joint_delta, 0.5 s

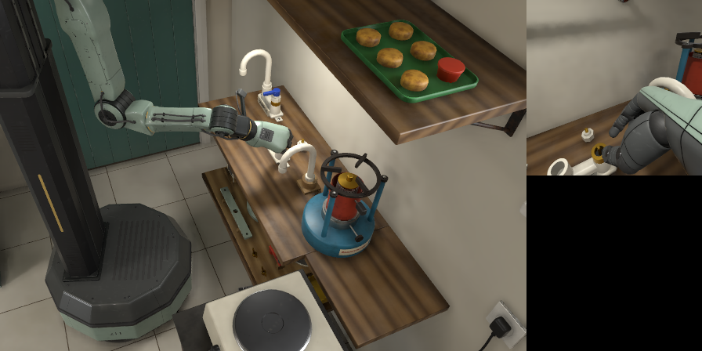R joints 22 0 106 34 -65 11, 603 -42 881, 25 59 -77, 92 -39 0, 8, tips 19 38 148, 21 75 150, 8 54 86, -14 49 79. Torso joints 683. Base. Camera 396 -1163 1899, 10 68 -72, 99 -9 5

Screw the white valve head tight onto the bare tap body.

R501500501501498500536t500470503i503530503m499517542r500500501 B500500500
